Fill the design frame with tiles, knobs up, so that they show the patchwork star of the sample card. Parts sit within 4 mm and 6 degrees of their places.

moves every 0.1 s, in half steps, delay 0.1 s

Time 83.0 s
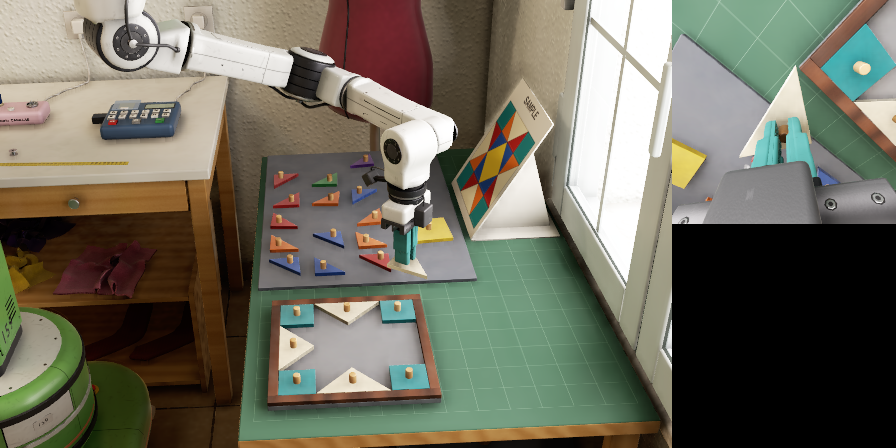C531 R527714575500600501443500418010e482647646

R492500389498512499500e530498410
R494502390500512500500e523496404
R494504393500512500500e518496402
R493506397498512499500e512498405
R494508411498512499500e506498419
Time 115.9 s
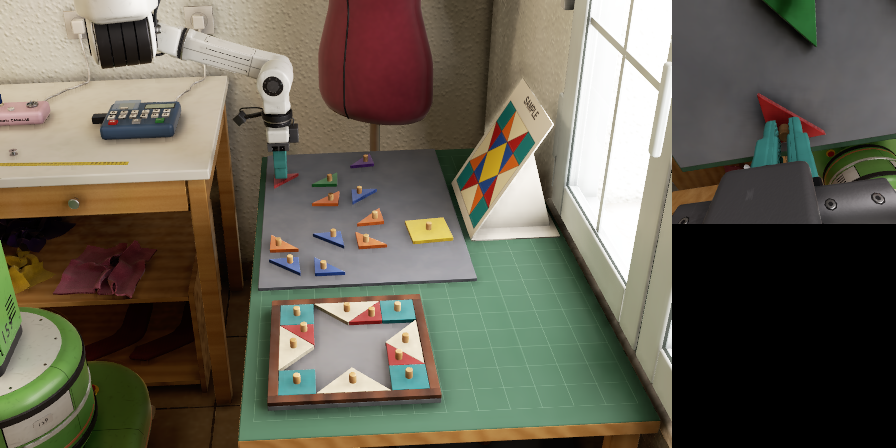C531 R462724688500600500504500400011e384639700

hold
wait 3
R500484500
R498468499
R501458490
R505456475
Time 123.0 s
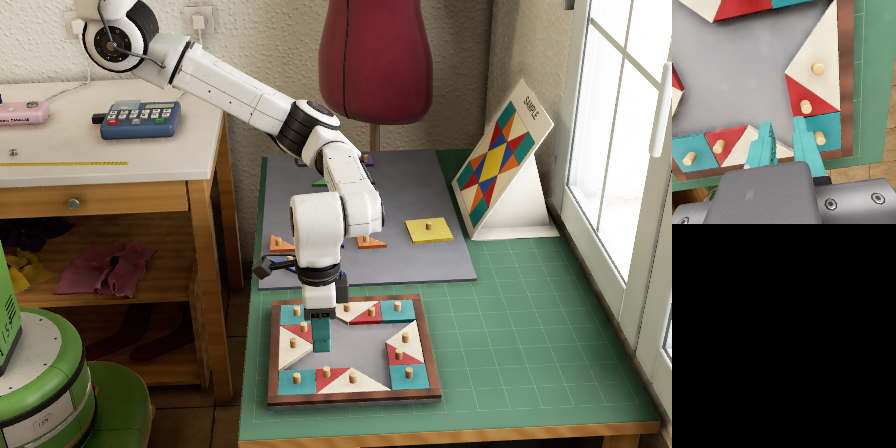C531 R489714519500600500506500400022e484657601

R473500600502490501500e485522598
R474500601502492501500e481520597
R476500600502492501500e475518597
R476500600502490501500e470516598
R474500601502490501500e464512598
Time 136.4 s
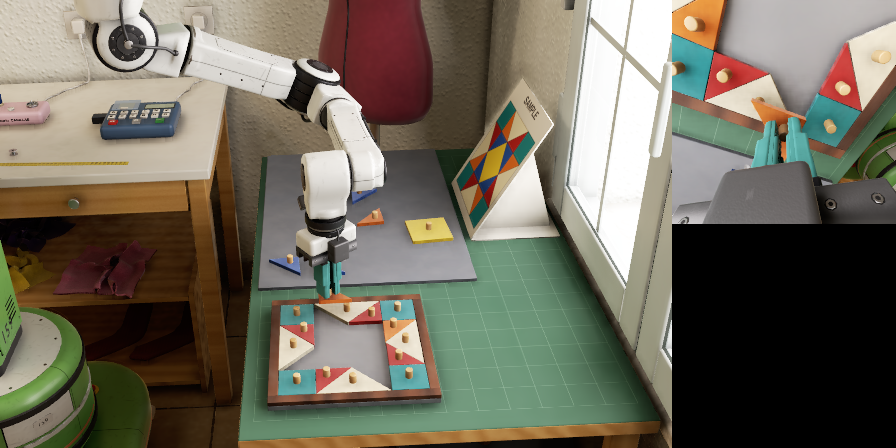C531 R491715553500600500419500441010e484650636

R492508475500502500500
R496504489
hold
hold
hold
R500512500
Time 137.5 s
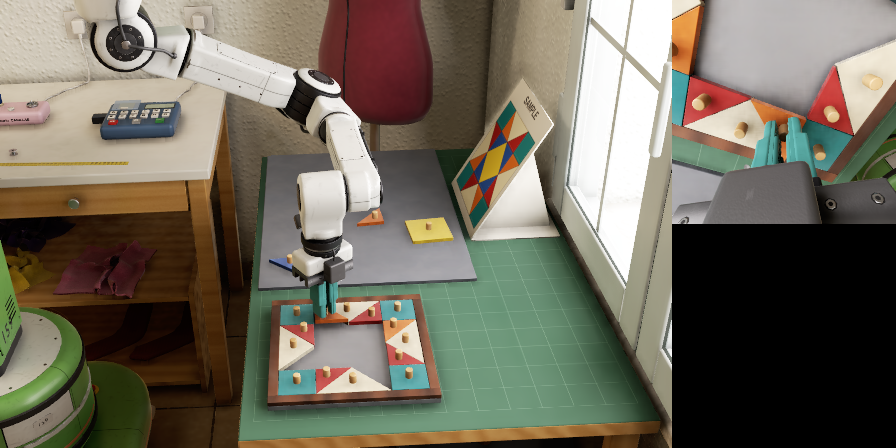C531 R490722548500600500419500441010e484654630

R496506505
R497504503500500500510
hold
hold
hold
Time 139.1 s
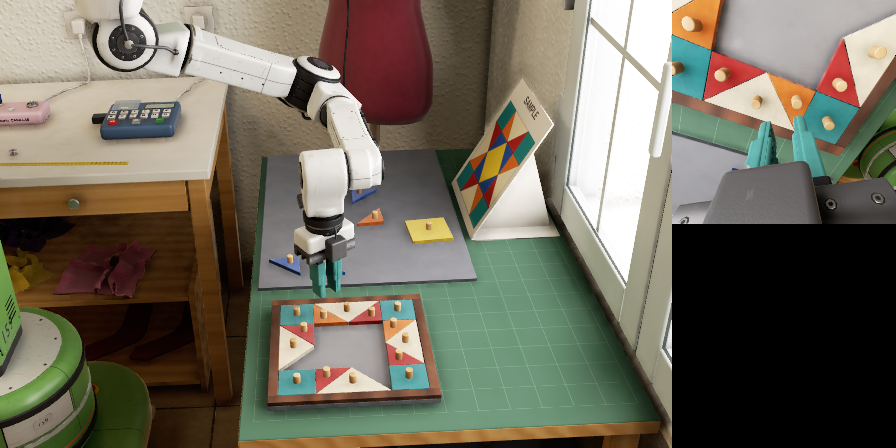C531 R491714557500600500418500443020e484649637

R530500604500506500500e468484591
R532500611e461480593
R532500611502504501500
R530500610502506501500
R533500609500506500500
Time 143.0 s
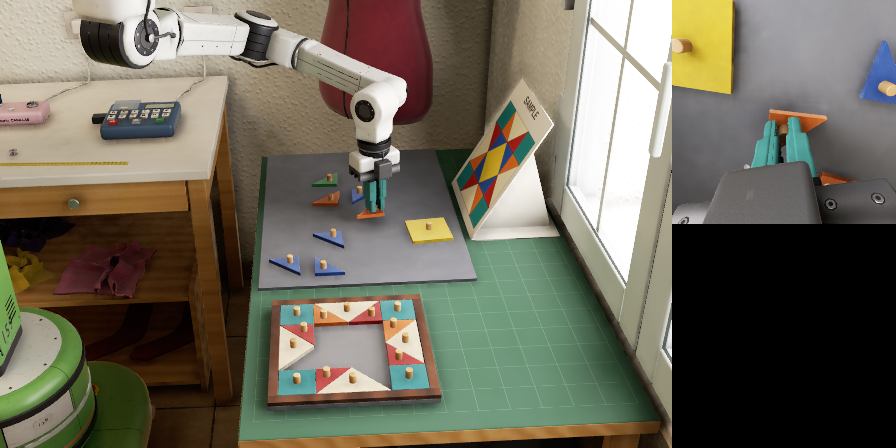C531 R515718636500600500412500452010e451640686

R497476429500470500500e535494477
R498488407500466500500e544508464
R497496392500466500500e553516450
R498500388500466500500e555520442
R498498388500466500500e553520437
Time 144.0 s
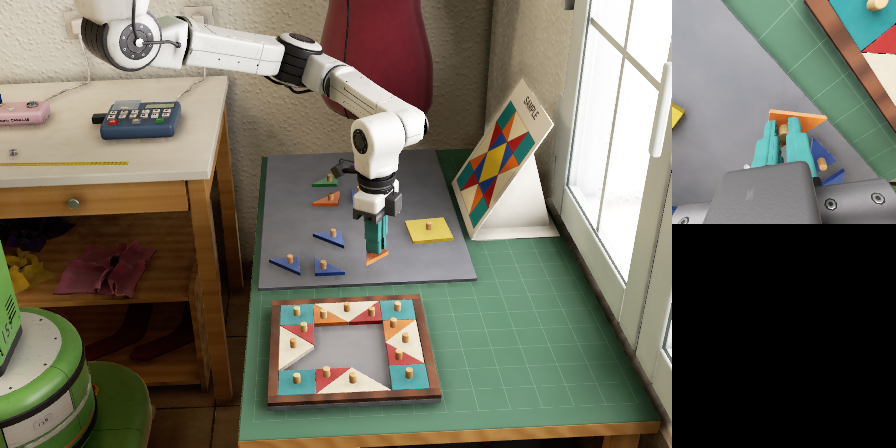C531 R514714585500600500455500411010e475644660

R497500390500466500500
R498500388498466499500
R498498388498466499500e530508402
R495500388498466499500e527500400
R495498388500466500500
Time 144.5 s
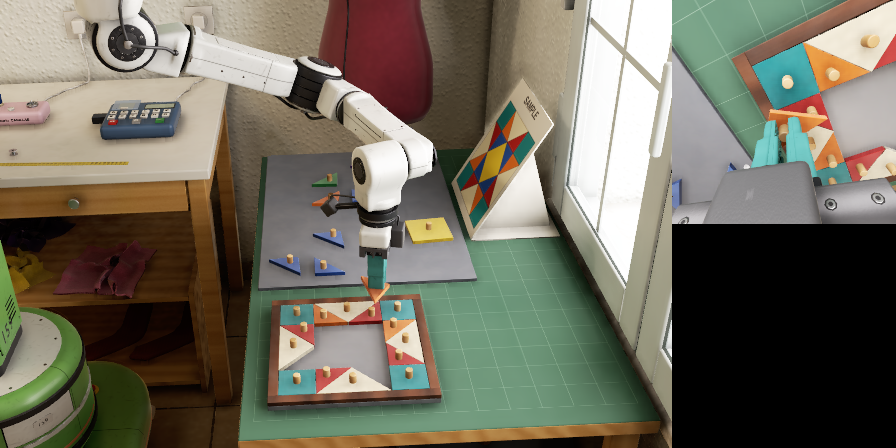C531 R513714555499600500485500401010e485649635

R497500390500464500500
R498502388498464499500
R498504391498466499500e503496395
R497506398500468497500e499492399
R498508412500468497500e493494413
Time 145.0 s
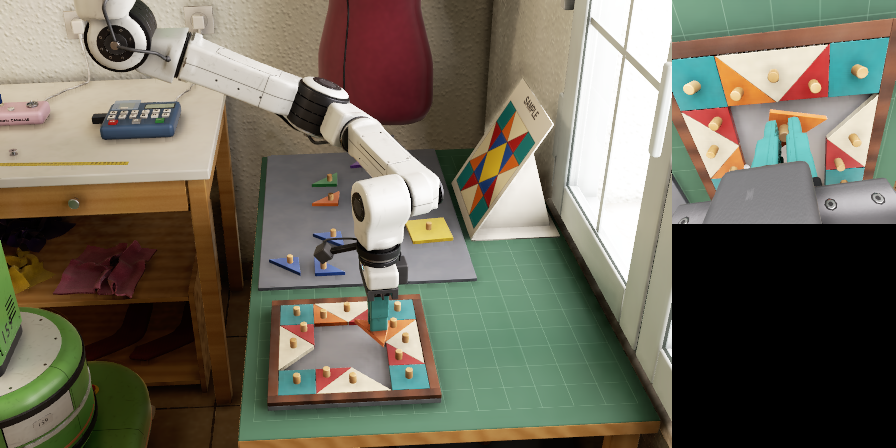C531 R512714526499600500516500401010e488649607

R500508429498472499500
R502508452498480499500
R499508470498486499500
R499504486
hold
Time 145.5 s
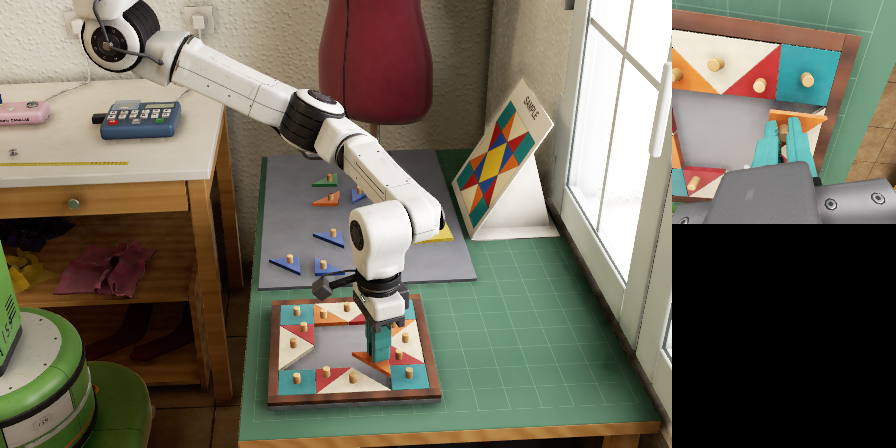C531 R512717512500600500536500407010e486648590

hold
hold
R499512502502502501500
R499524502
R500528500
R500522500
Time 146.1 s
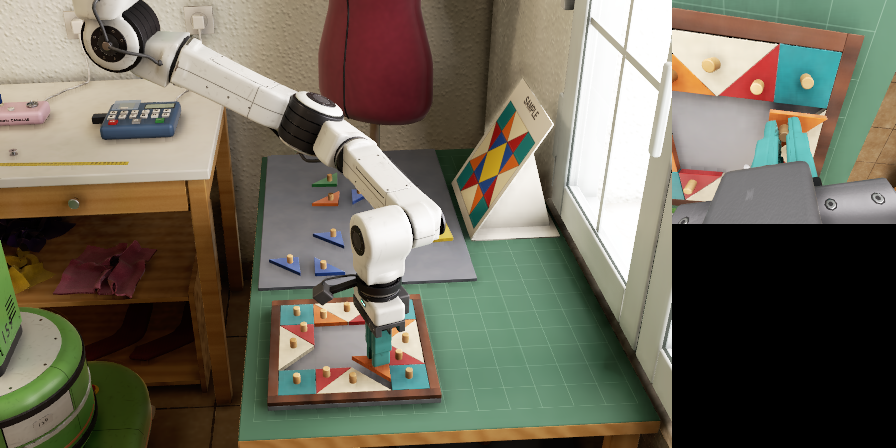C531 R512719512499600500535500406010e485649589

R501516498
R503510497
R503506497
R503504497500500500510
hold
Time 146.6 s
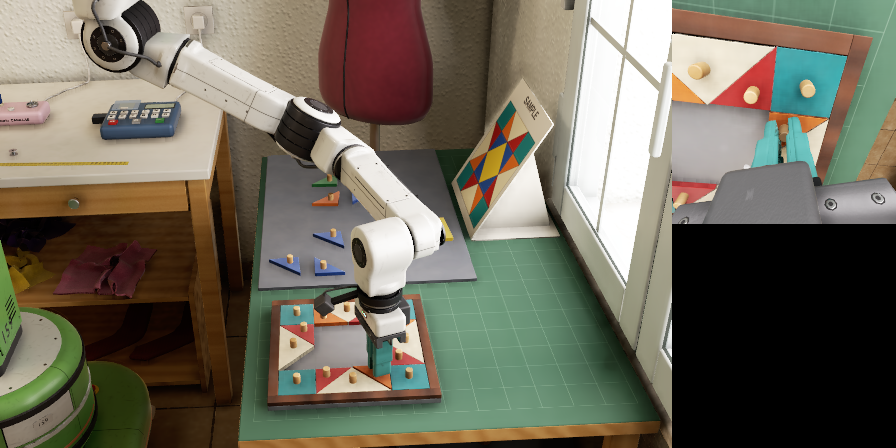C531 R513723511499600500535500406010e484651588

hold
R498500499
hold
hold
hold
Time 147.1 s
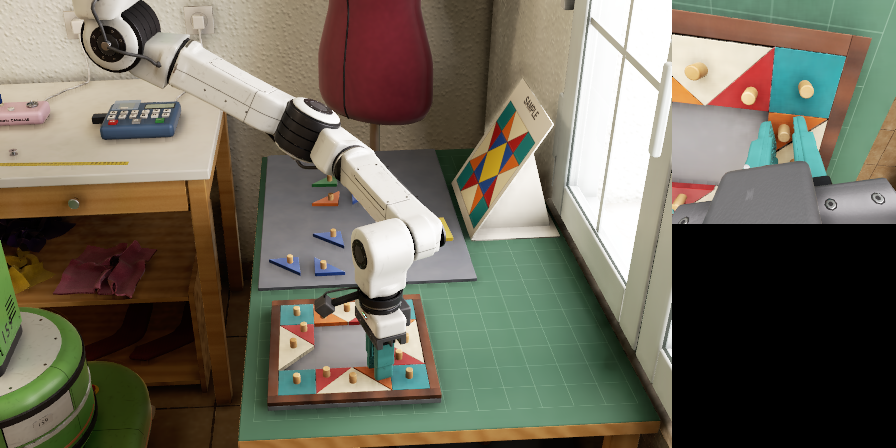C531 R513724511499600500535500406020e484651587

hold
R500484500
R500468503
R500456513
R496456526500502500509e516482537
R493470549500504500500e516492558
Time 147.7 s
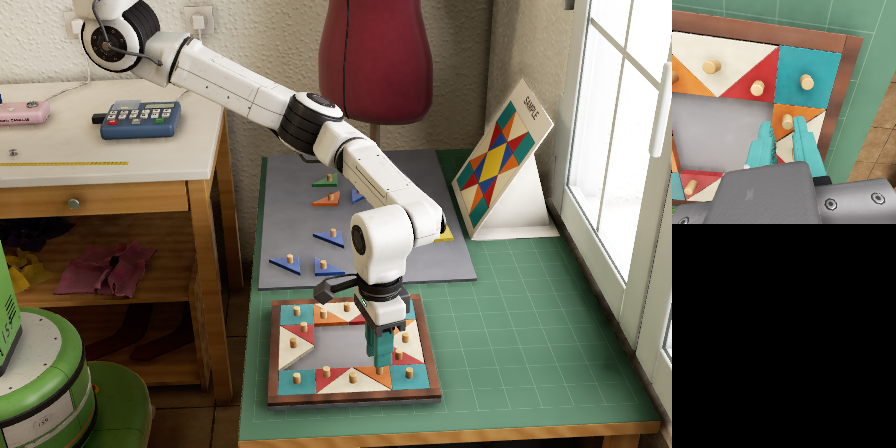C531 R512717513500600500535500406020e485649589

R490486570500504500500e512506578
R488496592500504500500e507516597
R484498605500504500500e499516609
R482500611502504501500e492514614
R484500612502506501500e486512609
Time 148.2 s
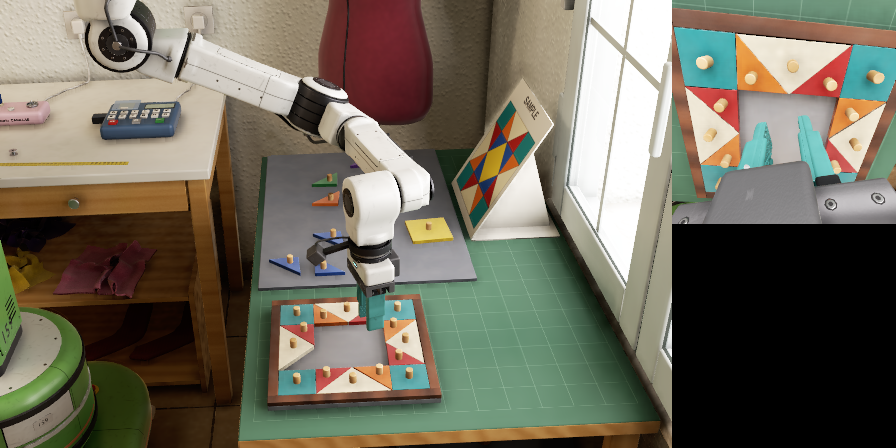C531 R509714534501600499531499405029e488650611

R484500612e479510608
R484500612502504501500e473506609
R484500612502504501500e468504606
R485500613502506501500e462502604
R485500613e454498600
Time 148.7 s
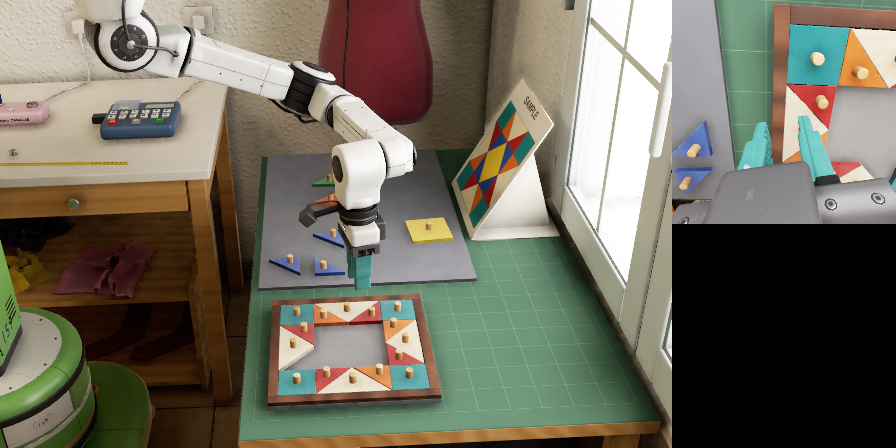C531 R505714564500600500527500404029e482653640

R485500610500504500500e450494596
R485500610500504500500e444492594
R484500612502506501500e441490591
R484500612e436488585
R483500609502504501500e431484581
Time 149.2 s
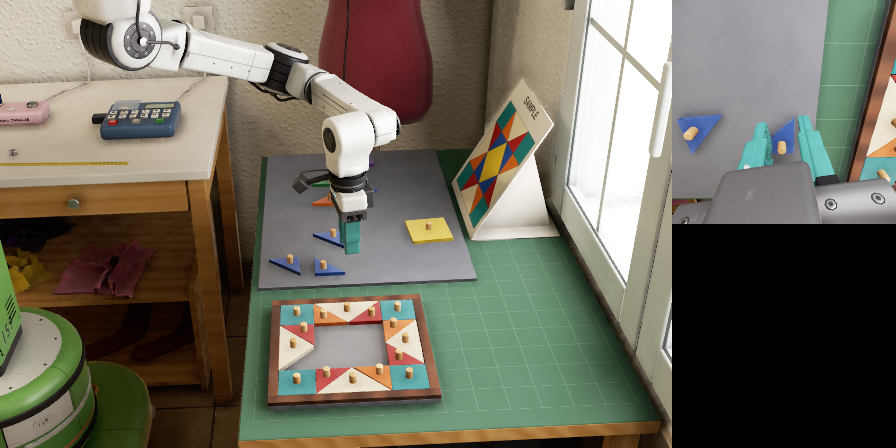C531 R501714593501600500523500403029e468651666

R483498609500504500500e428480575
R485498610500504500500e426476571
R484500612500506503500
R485500610
R485500610500504500500
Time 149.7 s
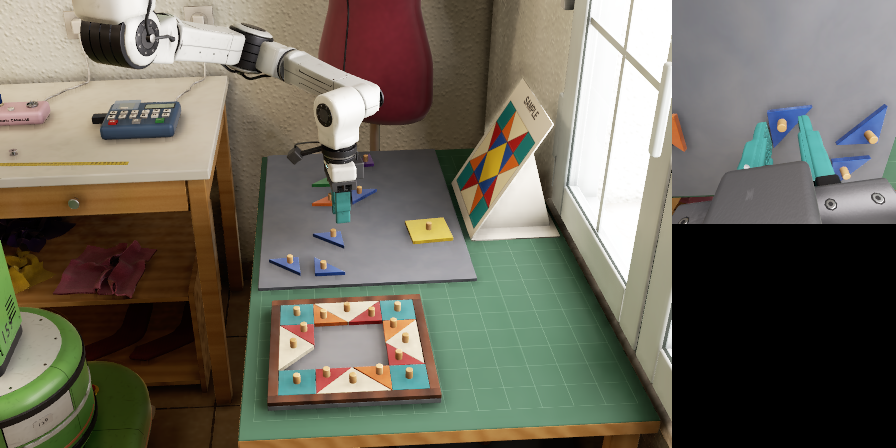C531 R497714622500600500518500402029e448646686

R485500610501504498500e423476545
R485504608500504500500e428474539
R484506602502504501500
R487506589500504500500
R490508570500504500500
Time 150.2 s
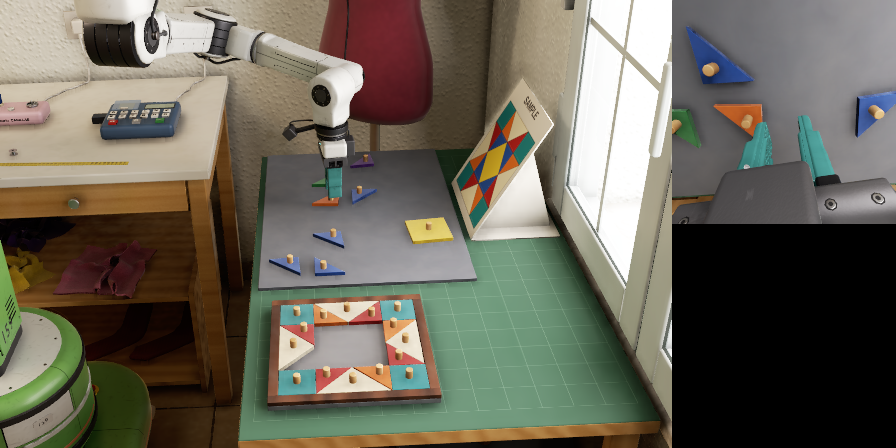C531 R493715650500600500515500401029e428641697

R493508549
R495506530
R498502514
hold
hold
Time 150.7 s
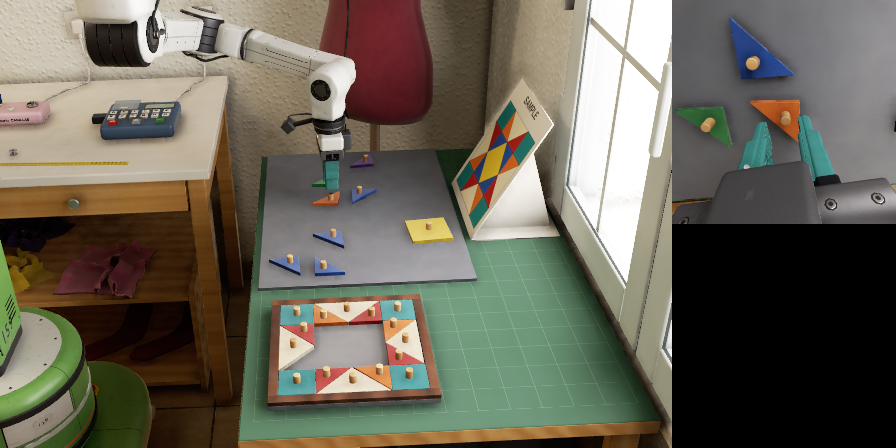C531 R491717660500600500513500401029e421640699

R498500499500502500500
hold
hold
R500516497
R500532497
R500536497
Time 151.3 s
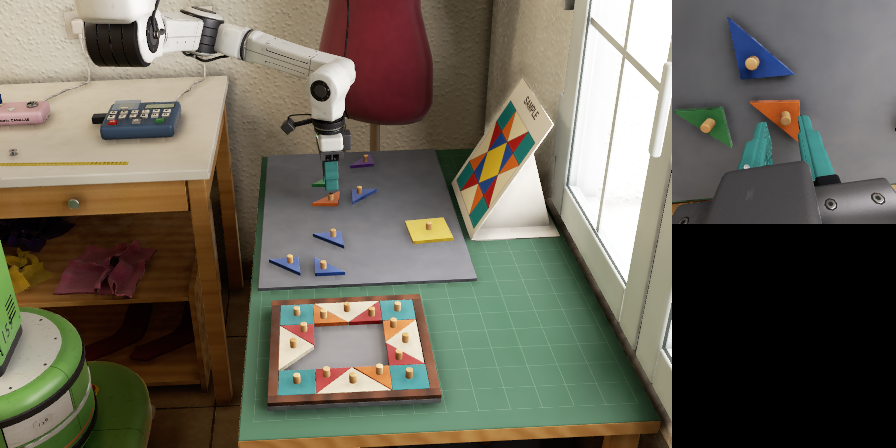C531 R491718660500600500513500401029e421641699

R498530499501500498471e504510495
R500518500
R500508500
R500502500
hold
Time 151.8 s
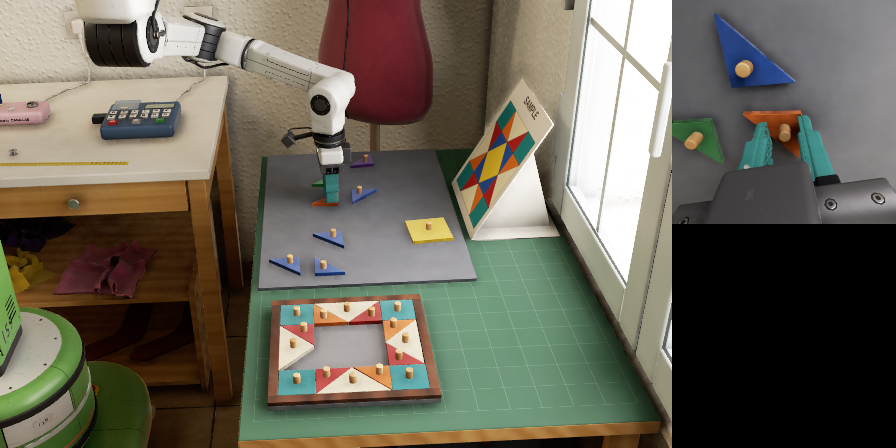C531 R491724659500600500513500401025e421644698

hold
hold
hold
hold
R500484500
R500468497499498502500
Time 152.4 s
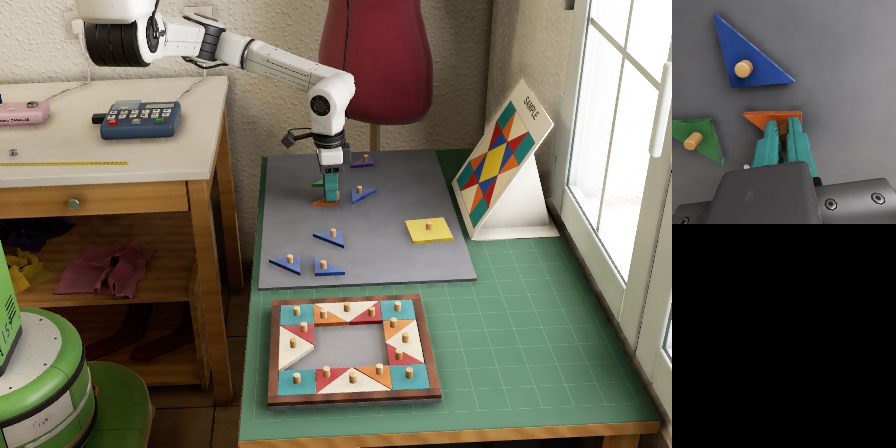C531 R491724659500600500513500401010e421644698

R499456489
R498456475
R496464449
R495476425500498500500
R494488405e551506483
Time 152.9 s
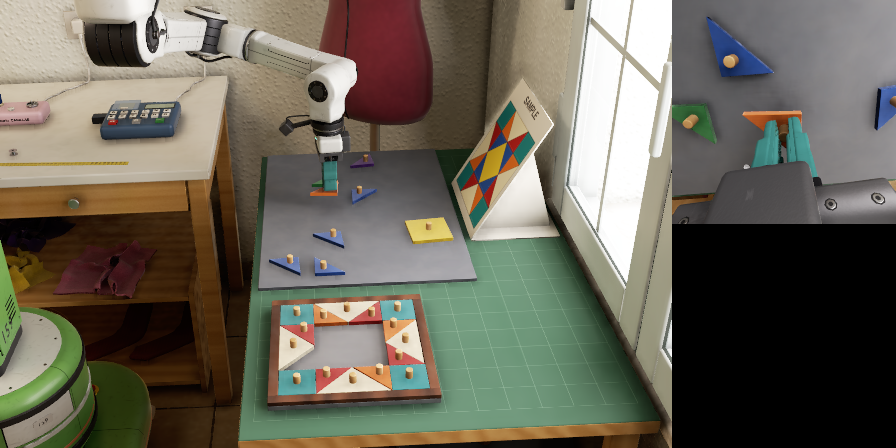C531 R491715652500600500514500401010e423640698

R494496393
R494500387500498500500
R492500386
R492498386500498500500
R492498386e579526444
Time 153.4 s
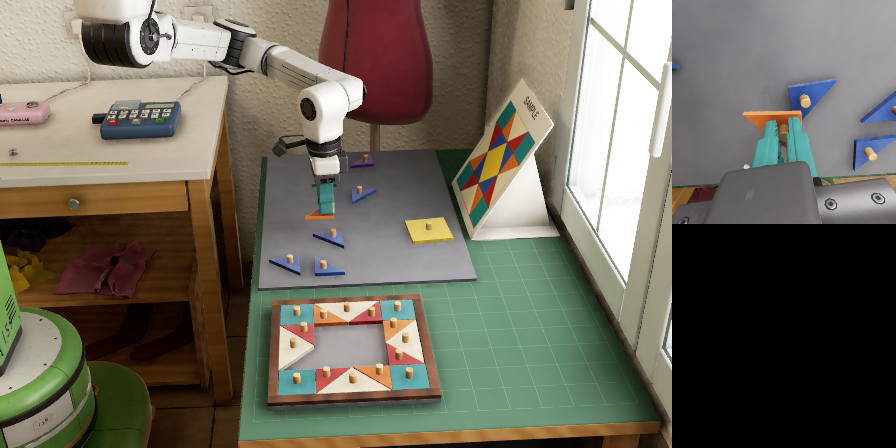C531 R489714623500600500516500401010e439645691

R492500386500498500500e581522438
R492500386
R492500386
R495498385498498499500
R494500387e566524409
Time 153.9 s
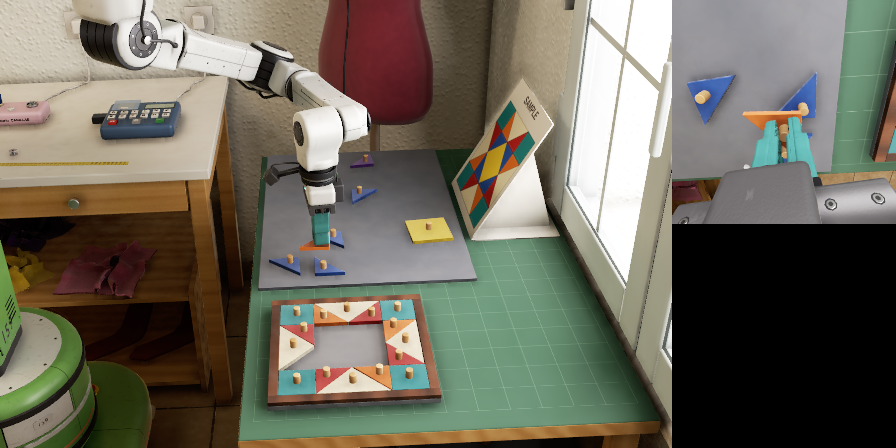C531 R487714593500600500517500401010e459653674

R492500386500498500500e565518405
R492500386e559516400
R492500386500498500500e550516395
R494498387498498499500e542512394
R494498387498498499500e538508393
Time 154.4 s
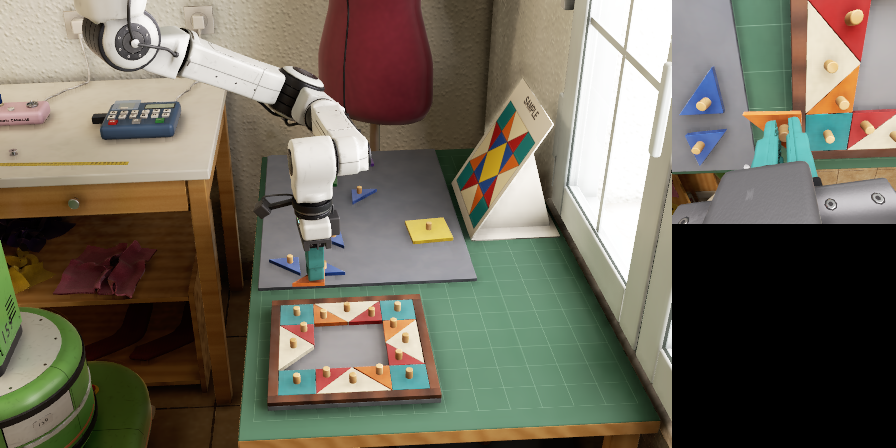C531 R485714563500600501519501402010e475658648

R492500386e531506392
R492502386498498499500e524502389
R494504390e517498394
R496508397498498499500e509498400
R495508410e503496413
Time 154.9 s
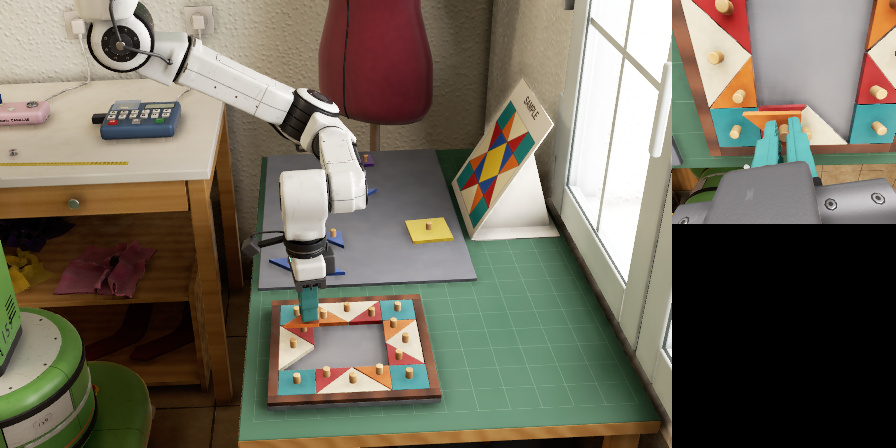C531 R483714534500600501520501402010e483659619

R496508428497498500500e500496429
R497508451
R499506470
R500502487
R501500496500500500500
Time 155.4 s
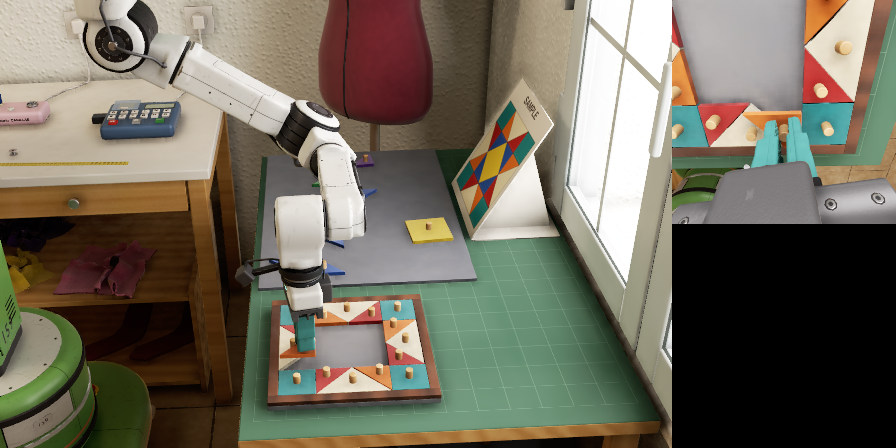C531 R482717519500600500522500402010e483658602

hold
hold
hold
R502514501
R502526501501500498500
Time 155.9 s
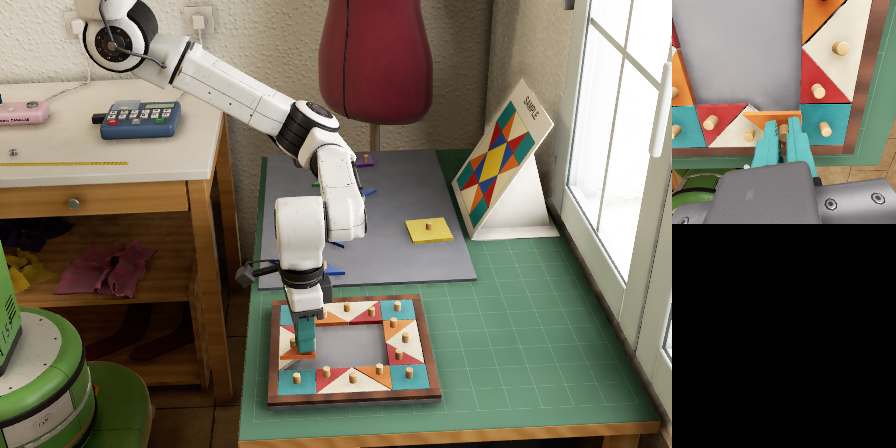C531 R483717519500600500522500402010e483658602

R499528502
R498522499
R498518499
R497512497
R496506499
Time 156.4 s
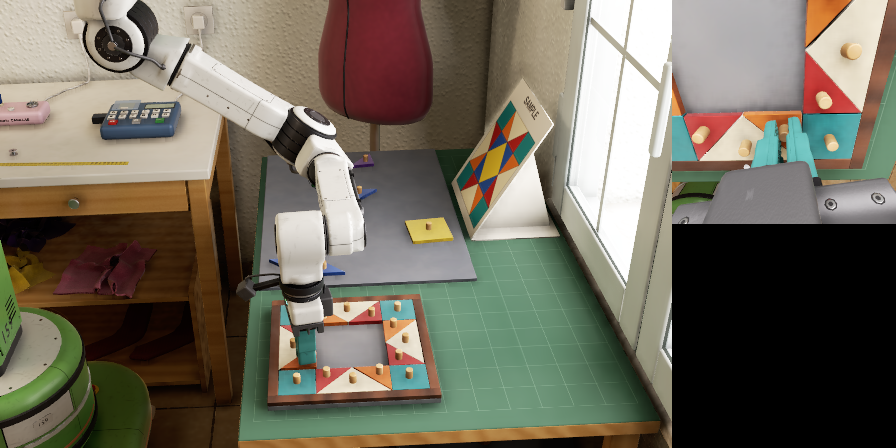C531 R482723519500600500522500402010e481661601

R496502499500500500510
hold
hold
R500500500
hold
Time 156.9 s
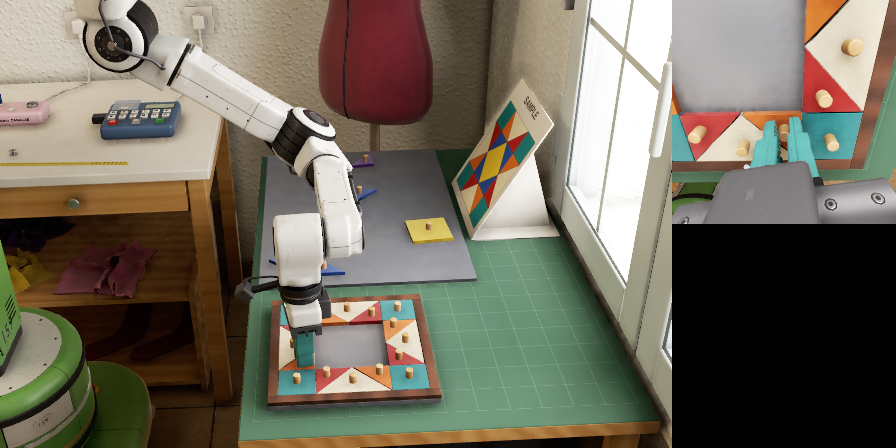C531 R482724519500600500522500402016e481662601

hold
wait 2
R500484500
R500468503
R501456511
R502456523500500500509e513480522
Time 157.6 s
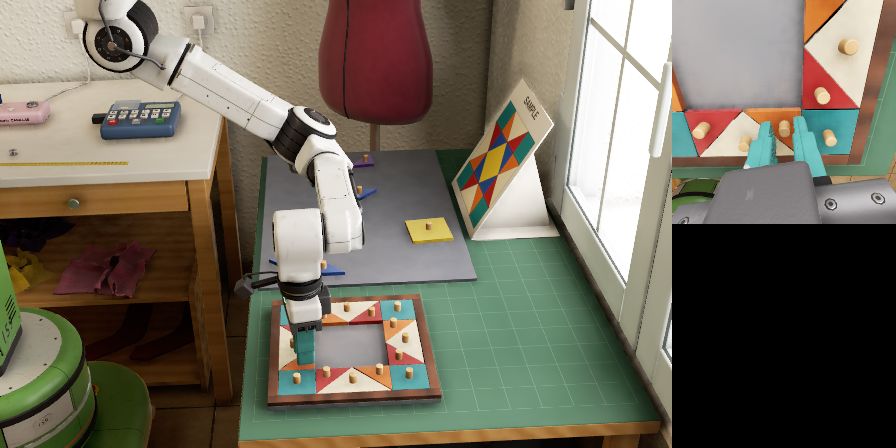C531 R482721519500600500522500402020e482661601

R503468542e511486543
R505486565500498500500e504498564
R507496585e497508584
R509498597e491508594
R511500601502498501500e485506598
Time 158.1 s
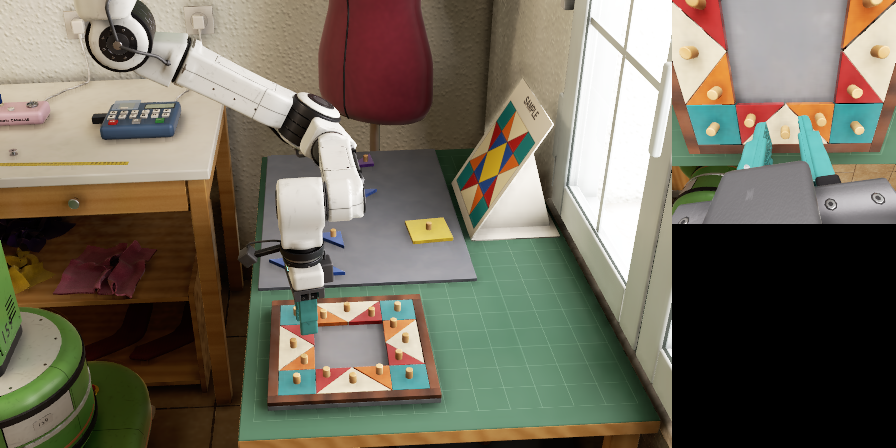C531 R483714532501600500523500403029e483659615

R511500601e480502598
R508500601e475500597
R508498601e471496599
R508500601502498501500e465494596
R511502601e461492593
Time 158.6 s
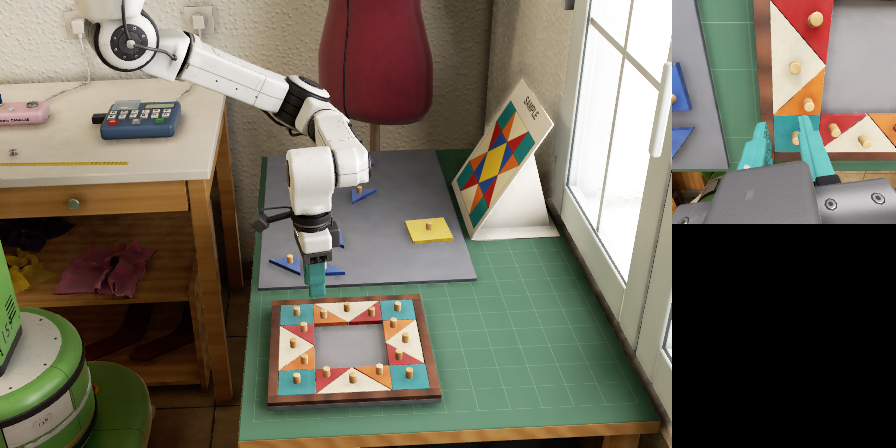C531 R486714559500600500523500403029e477659641

R511504598500498500500e456490589
R509506592500498500500e454490582
R507506582e457490566
R507508566502498501500e464492551
R504506545
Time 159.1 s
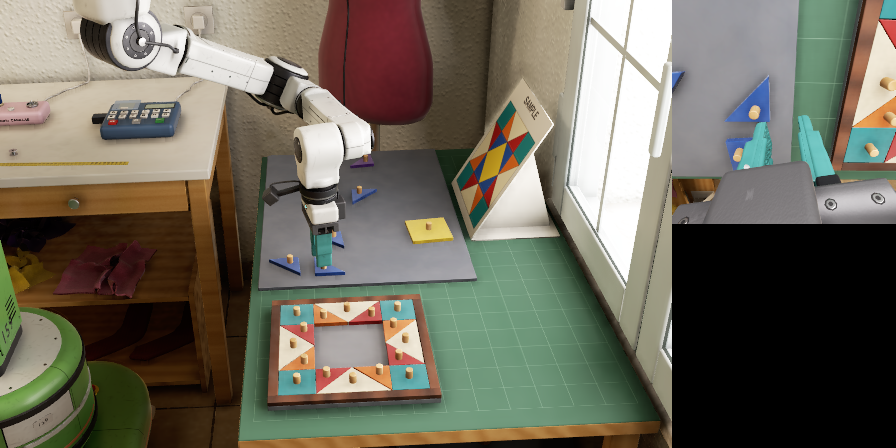C531 R488715584500600500525500403029e466657663

R501506527
R501502511
hold
R500500500
hold
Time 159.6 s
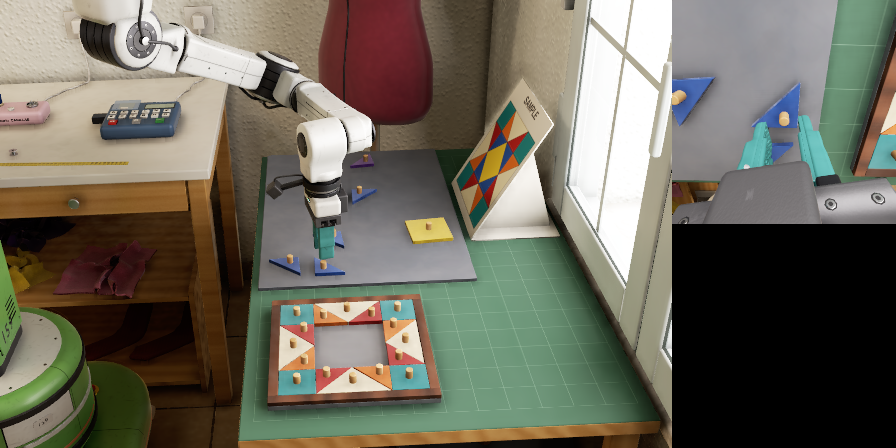C531 R489717591500600500526500403029e462656668

hold
R498516499
R497532500
R497536500
R499530502500500500470
R500518500
